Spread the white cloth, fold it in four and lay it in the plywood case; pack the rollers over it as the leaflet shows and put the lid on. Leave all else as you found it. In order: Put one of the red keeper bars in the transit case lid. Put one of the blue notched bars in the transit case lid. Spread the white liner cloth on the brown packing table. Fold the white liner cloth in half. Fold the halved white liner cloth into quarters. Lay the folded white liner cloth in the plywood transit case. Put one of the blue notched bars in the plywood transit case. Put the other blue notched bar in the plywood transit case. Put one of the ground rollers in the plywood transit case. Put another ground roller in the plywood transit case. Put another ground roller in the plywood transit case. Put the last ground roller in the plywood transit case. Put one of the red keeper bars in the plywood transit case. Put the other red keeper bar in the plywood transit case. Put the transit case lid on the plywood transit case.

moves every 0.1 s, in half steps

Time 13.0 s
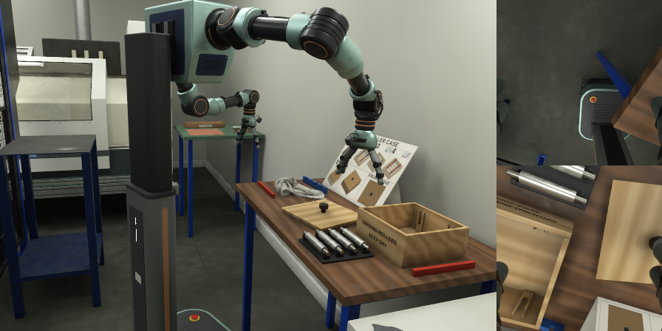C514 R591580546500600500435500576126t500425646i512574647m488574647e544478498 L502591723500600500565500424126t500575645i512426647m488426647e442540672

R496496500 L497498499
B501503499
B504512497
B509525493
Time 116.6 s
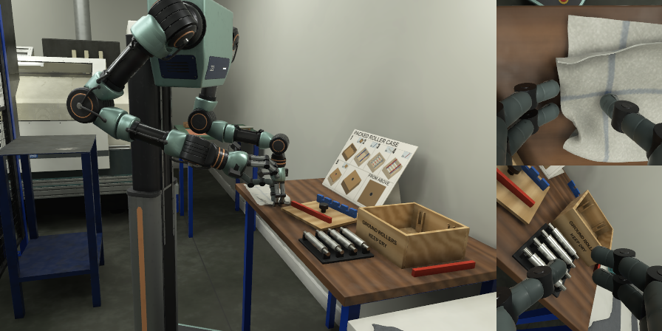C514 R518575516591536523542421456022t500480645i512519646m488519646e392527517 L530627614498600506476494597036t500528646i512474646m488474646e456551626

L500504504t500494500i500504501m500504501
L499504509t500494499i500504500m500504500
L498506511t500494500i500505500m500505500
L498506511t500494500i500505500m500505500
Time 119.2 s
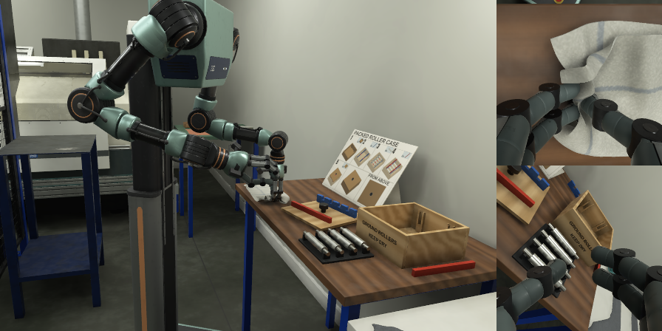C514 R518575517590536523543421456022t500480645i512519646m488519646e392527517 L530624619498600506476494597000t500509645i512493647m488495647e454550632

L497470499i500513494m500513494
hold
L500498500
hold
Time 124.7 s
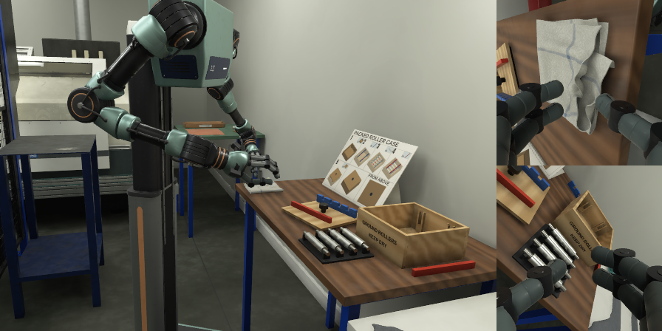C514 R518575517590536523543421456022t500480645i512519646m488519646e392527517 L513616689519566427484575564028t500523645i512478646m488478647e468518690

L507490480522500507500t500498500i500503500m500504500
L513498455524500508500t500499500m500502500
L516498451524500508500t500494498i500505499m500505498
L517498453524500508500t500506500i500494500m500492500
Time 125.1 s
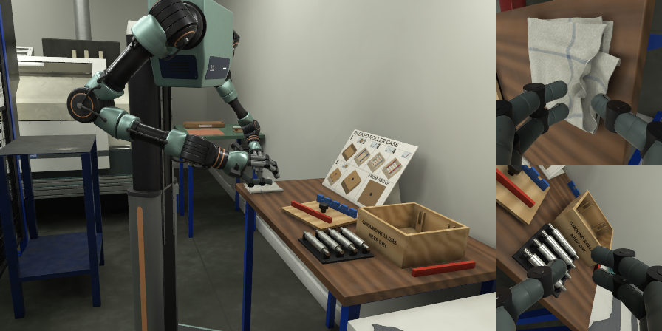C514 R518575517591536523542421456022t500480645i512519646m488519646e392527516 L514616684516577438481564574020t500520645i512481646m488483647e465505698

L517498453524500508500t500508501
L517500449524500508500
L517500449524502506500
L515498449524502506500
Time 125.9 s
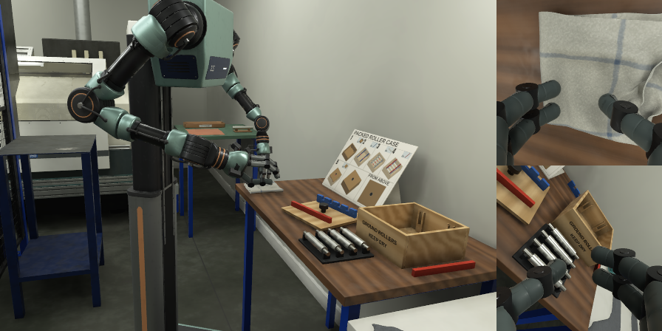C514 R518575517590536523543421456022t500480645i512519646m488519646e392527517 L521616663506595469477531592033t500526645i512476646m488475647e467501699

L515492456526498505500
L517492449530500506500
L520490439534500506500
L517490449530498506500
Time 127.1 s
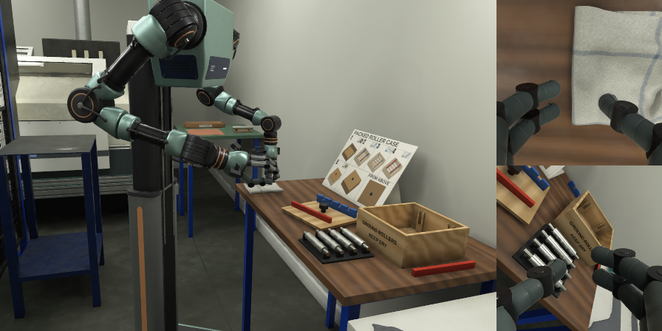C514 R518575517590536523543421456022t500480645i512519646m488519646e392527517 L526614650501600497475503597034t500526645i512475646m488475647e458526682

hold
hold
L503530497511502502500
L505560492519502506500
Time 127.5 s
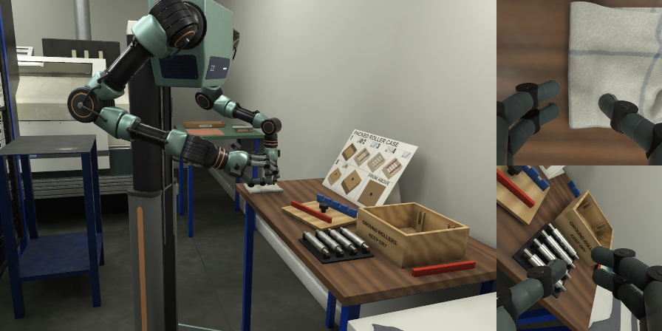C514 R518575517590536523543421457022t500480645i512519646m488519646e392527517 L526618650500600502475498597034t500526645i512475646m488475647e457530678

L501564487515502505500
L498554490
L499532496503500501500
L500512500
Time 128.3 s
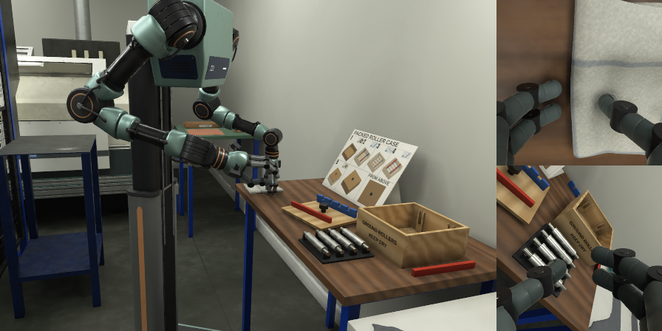C514 R518575516591536523542421456022t500480645i512519646m488519646e392527517 L526627648498600506476493597031t500525646i512477646m488477646e456540664

L498504507t500495500m500504501
L497506510t500495500i500505500m500505500
L498506511t500495500i500505500m500505500
L496506512t500495500i500505500m500505500
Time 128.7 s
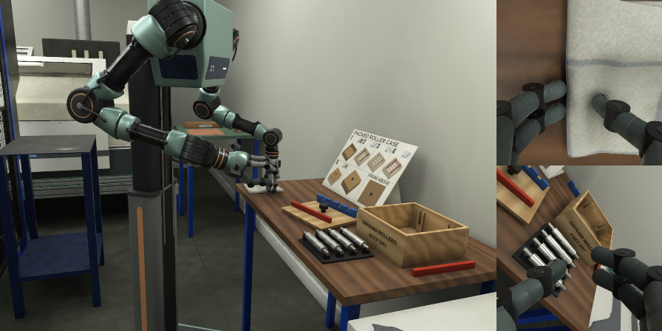C514 R518575516590536523542421456022t500480645i512519646m488519646e392527517 L526627650498600506476493597020t500519645i512481646m488481646e456539665

L497506510t500495500i500505500m500505500
L496504508t500495500i500505500m500504500
L496504508t500495500i500505500m500504500
L496504508t500496500i500505500m500504500
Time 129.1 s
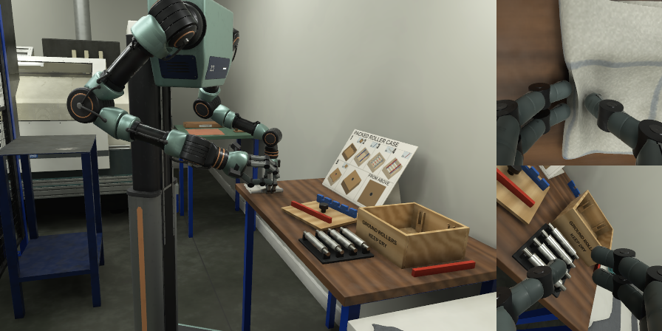C514 R518575517590536523542421456022t500480645i512519646m488519646e392527517 L526627651498600507476493597011t500513645i512486647m488485647e456539666

L496506508t500496500i500505500m500505500
L496506508t500495500i500506500
L497506510t500499500i500506500m500506500
L495506510t500501500i500507500m500506500
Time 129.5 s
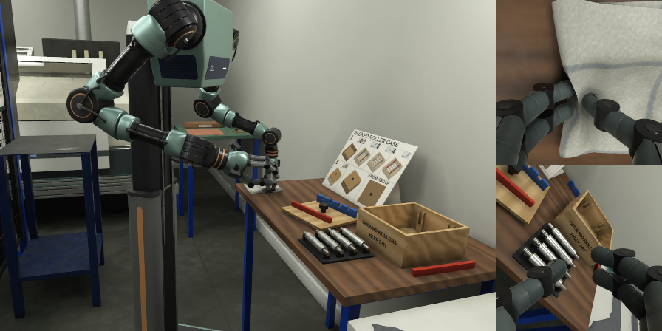C514 R518575516590536523542421456022t500480645i512519646m488519646e392527517 L526627652498600507476493597005t500511646i512489647m488488647e456538668

L495506510i500507499m500506499
L496506508i500507499m500507499
Li500507499
Li500506499m500506499
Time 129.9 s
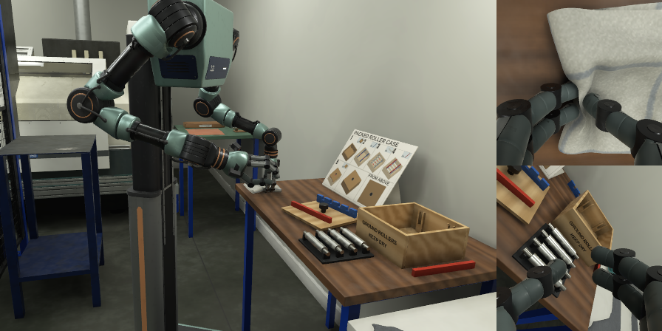C514 R518575516590536523543421456022t500480645i512519646m488519646e392527517 L525627653498600507476493597001t500512645i512494647m488493647e456537668

Li500506499m500506499
Lm500506499
Lt500496499i500504498m500504498
Lt500490496i500509496m500508496
L497504503t500484493i500513493m500512494
L499494503t500483492i500515493m500514493
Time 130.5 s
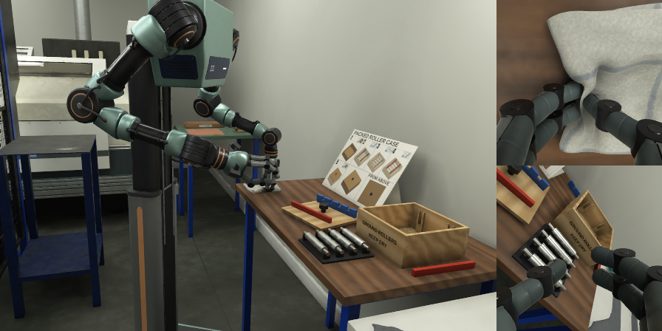C514 R518575517590536523543421456022t500480645i512519646m488519646e392527517 L525627653498600507476493597000t500511645i512496647m488495647e456537668

L498482501t500483492
L500466500
L499460498i500514493
L499474498
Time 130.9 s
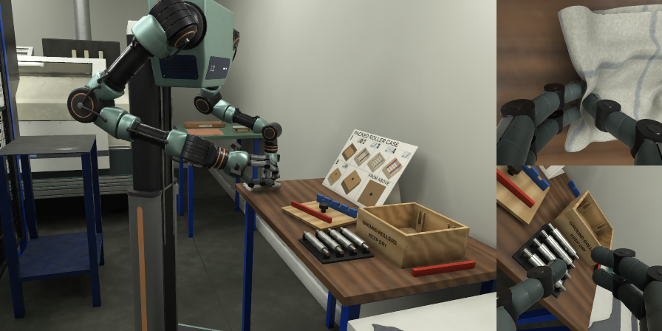C514 R518575517590536523543421456022t500480645i512519646m488519646e392527517 L525621653498600507476493597000t500511645i512497647m488496647e456534673

L499490498
hold
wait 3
L502498499
hold
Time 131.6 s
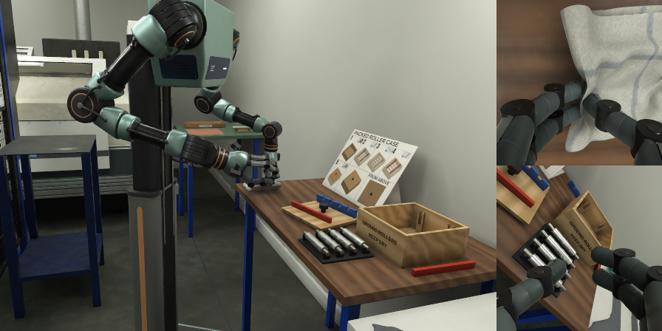C514 R518575517590536523543421456022t500480645i512519646m488519646e392527517 L525620653498600507476493597000t500511645i512497647m488496647e456534673

hold
L500500500
L500498500
L498474507
L497444516
L494434519
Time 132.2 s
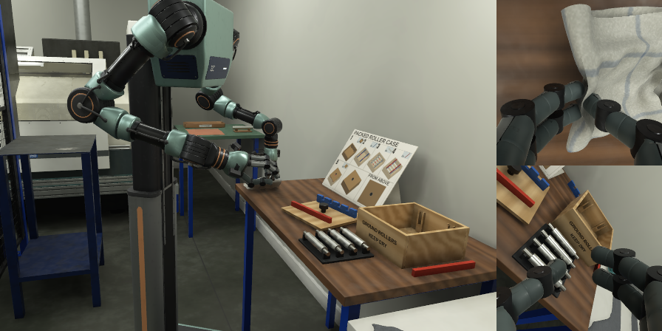C514 R518575517590536523543421456022t500480645i512519646m488519646e392527517 L525615655498600507476493597000t500511645i512497647m488496647e458529680

L496438517500500500500
L495440515
L497440514
L515438490503500497500
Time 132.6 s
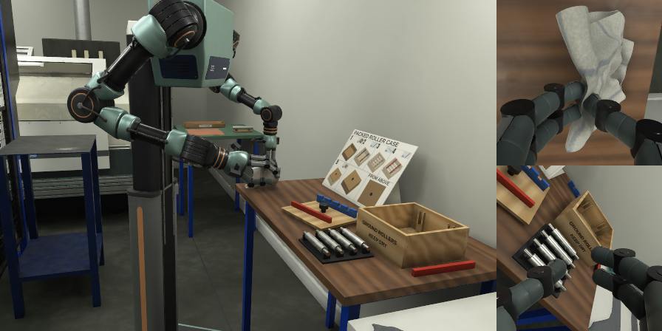C514 R518575517591536523542421456022t500480645i512519646m488519646e392527517 L524602659498600507476492597000t500511645i512497647m488496647e467509696

L541432457505500492500
L559426435501500487500
L565424429492502479500
L570428425489502476500
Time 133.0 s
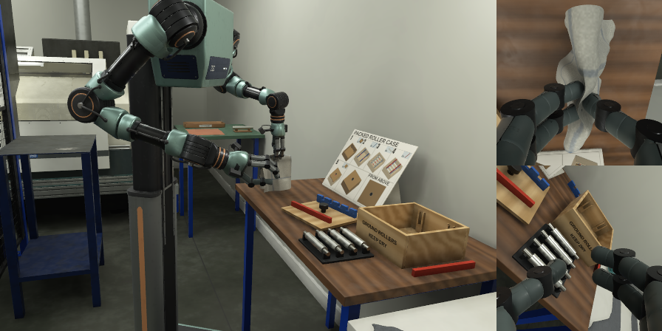C514 R518575517590536523543421456022t500480645i512519646m488519646e392527517 L535587647508599507476495597000t500511645i512497647m488496647e472512694

L574434423489502476500
L572438424489500476500
L570434425486502475500
L564438431487502477500
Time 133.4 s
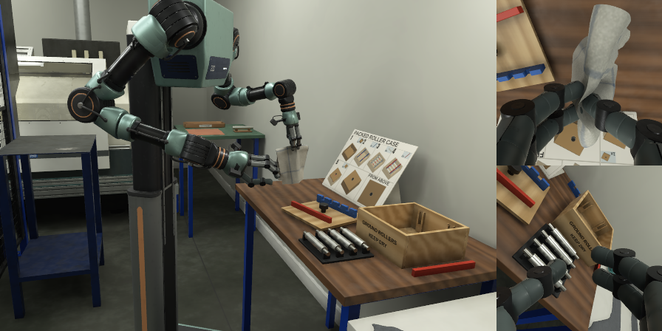C514 R518575517590536523543421456022t500480645i512519646m488519646e392527517 L551573631525597498477508597000t500511645i512497647m488496647e474531680

L554450444491500482500
L535468461495500487500
L513486482
hold
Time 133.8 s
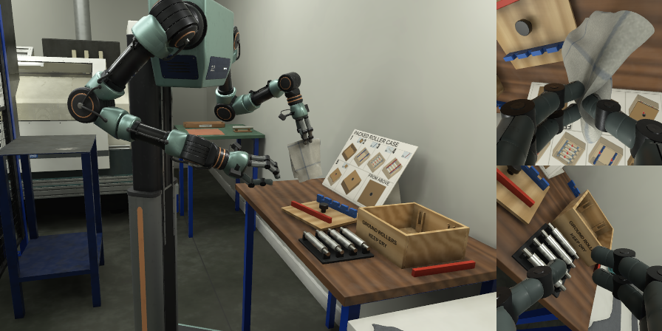C514 R518575516590536523543421456022t500480645i512519646m488519646e392527517 L559566623534594493478515597000t500511645i512497647m488496647e478541667

hold
hold
hold
hold
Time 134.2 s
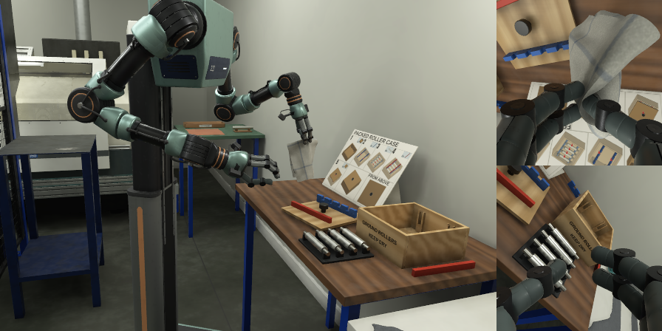C514 R518575517590536523543421456022t500480645i512519646m488519646e392527517 L559566623534594493478515597000t500511645i512497647m488496647e478541667

hold
hold
hold
hold
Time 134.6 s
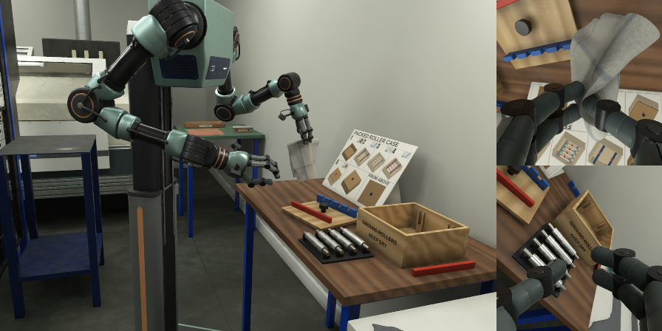C514 R518575517590536523543421456022t500480645i512519646m488519646e392527517 L559566623534594493478515597000t500511645i512497647m488496647e478541667

B502501497
B511501486
L500500500 B525500469
B539500453
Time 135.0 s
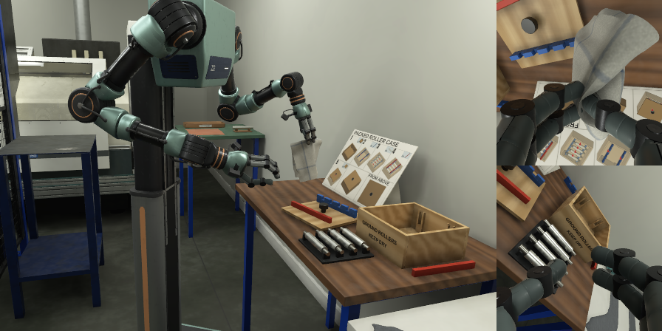C514 R518574514592535519540420455022t500480645i512519646m488519646e394527518 L564565618535593492483515597000t500511645i512497647m488496647e486541665

B549500441
B555499434
L507500495501500502500 B556499432
B554499434
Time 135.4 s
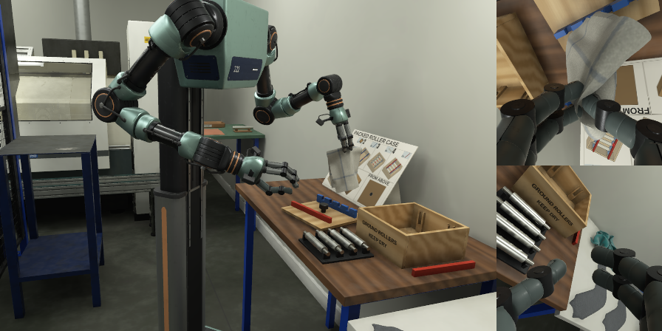C514 R531575494593536502532421448022t500480645i512519646m488519646e407527523 L595566589531594486501515599000t500511645i512497647m488496647e525541650

B548499440
B538500452
B526500467
B513500483
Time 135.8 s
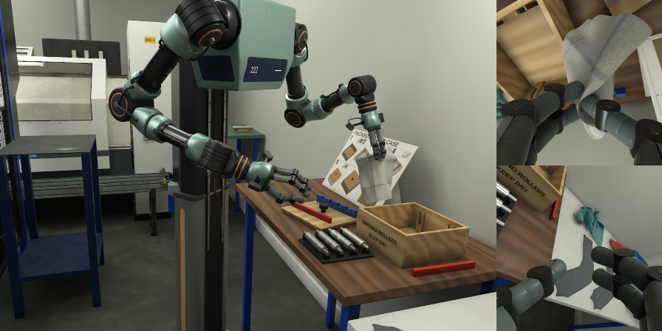C514 R535575479593536489524421444022t500480645i512519646m488519646e416527525 L611566564529594482514514598000t500511645i512497647m488496647e552540634

hold
hold
hold
hold
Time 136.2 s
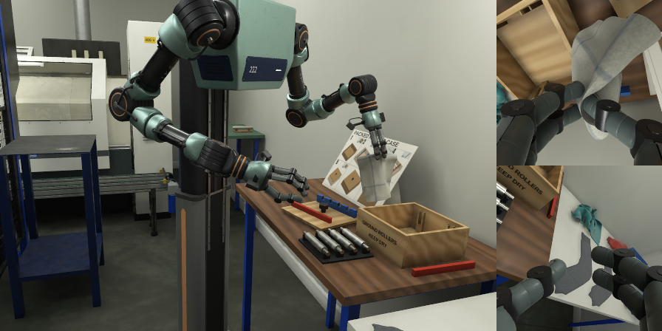C514 R534575478592536487523421444022t500480645i512519646m488519646e417527525 L611566562529594481516515598000t500511645i512497647m488496647e553540634

hold
hold
L501500497
hold
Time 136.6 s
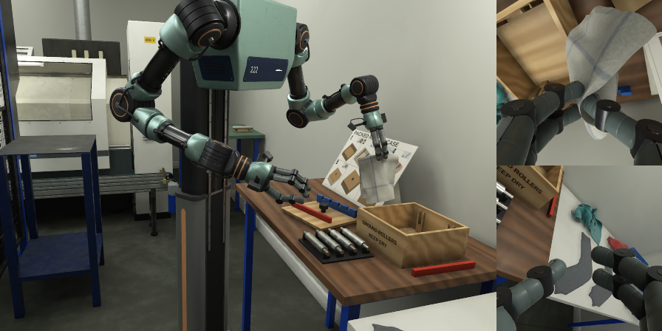C514 R535575478592536487523421444022t500480645i512519646m488519646e417527525 L612566561529594481516515598000t500511645i512497647m488496647e553541633

hold
hold
hold
hold
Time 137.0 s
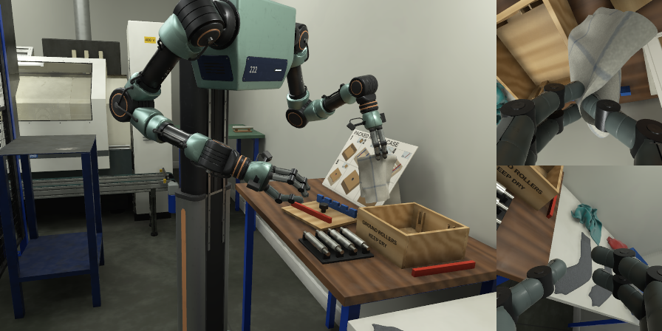C514 R534575478592536487523421444022t500480645i512519646m488519646e417527525 L612566562529594481516515598000t500511645i512497647m488496647e553541633

hold
hold
hold
L517494470496486506500
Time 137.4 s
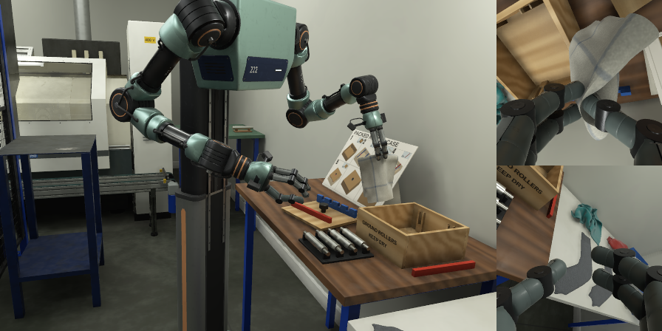C514 R534575478592536487523421444022t500480645i512519646m488519646e417527525 L612566562529594481516515598000t500511645i512497647m488496647e553541633

L535490440492472512500
L547498414490462514500
L550512404491458516500
L547520403498460518500
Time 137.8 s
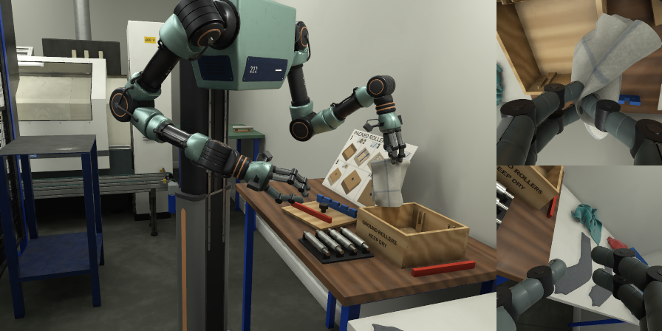C514 R534575478592536487523421444022t500480645i512519646m488519646e417527525 L621566546524595481489522597000t500511645i512497647m488496647e555550601

L542524414504464518500
L529518440507474514500
L511506477
L500498500
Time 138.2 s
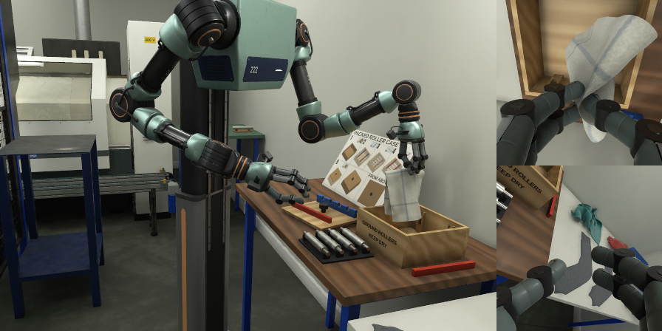C514 R535575477592536487523421443022t500480645i512519646m488519646e417527525 L627570533516598489470516594000t500511645i512497647m488496646e559548580

hold
hold
hold
hold
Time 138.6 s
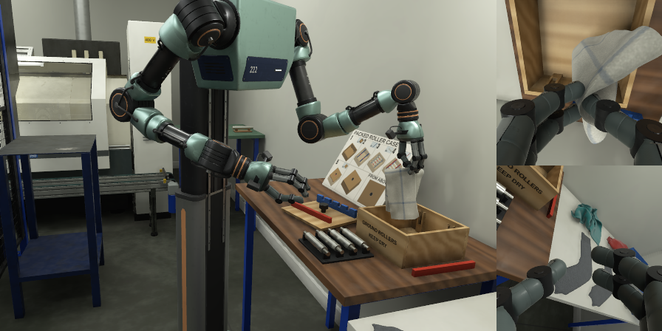C514 R534575478592536487523421444022t500480645i512519646m488519646e417527525 L627570533517598489470516594000t500511645i512497647m488496646e558548580

hold
hold
hold
hold
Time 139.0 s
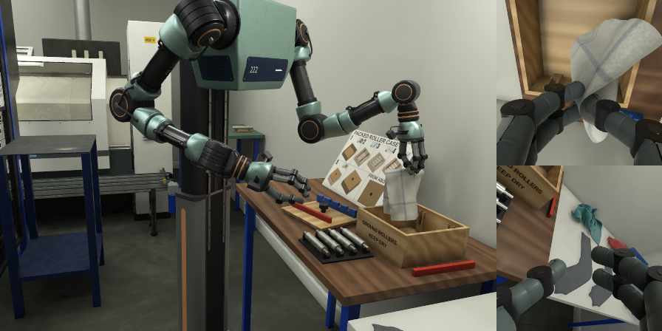C514 R534575478592536487523421444022t500480645i512519646m488519646e417527525 L627570533517598489470516594000t500511645i512497647m488496646e558548580

L498498501500498500500
hold
hold
hold
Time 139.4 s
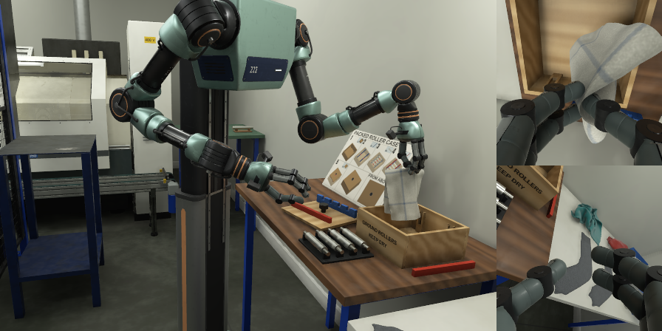C514 R534575478592536487523421444022t500480645i512519646m488519646e417527525 L627570533517598489469516594000t500511645i512497647m488496646e558548580

hold
hold
hold
hold
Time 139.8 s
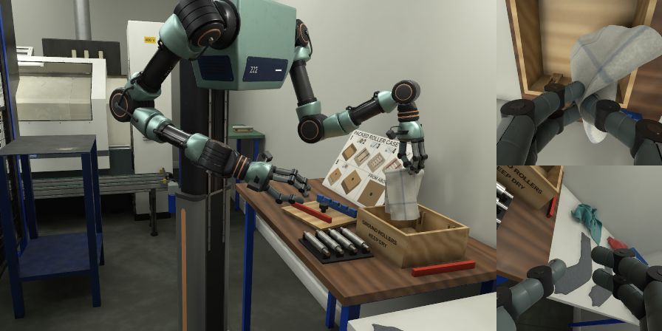C514 R534575478592536487523421444022t500480645i512519646m488519646e417527525 L627570533517598489469516594000t500511645i512497647m488496646e558548580

hold
L494528507504500505500
L492560512506500511500
L489578515509500514500
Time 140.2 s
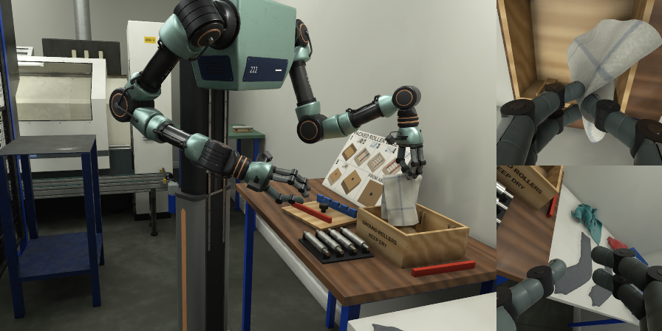C514 R534575478592536487523421444022t500480645i512519646m488519646e417527525 L626577534513599491468513594000t500511645i512497647m488496646e558549581

L489580515510500515500
L490584508509500514500
L494586500507500512500
L499584485
